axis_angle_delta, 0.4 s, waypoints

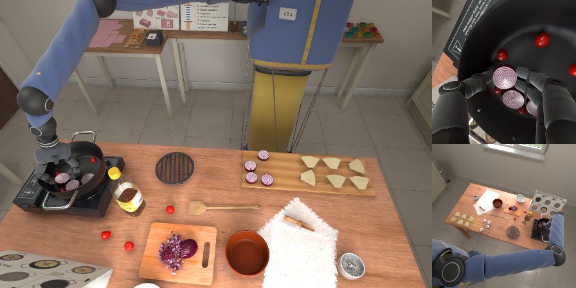R 803 -867 140, 17 -18 -97, -69 68 -24, 46, tips 0 -35 177, 15 33 178, -15 34 178. Base. Camera 1222 -150 970, -63 -13 -77, -17 98 -3

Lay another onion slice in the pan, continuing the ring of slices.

position: 0.0 0.0 -0.1; gripper: 4.7; thumb: 0.0 -0.2 0.0; index: 0.0 0.0 0.0; middle: 0.0 0.1 0.0
base: 0.0 0.0 0.0
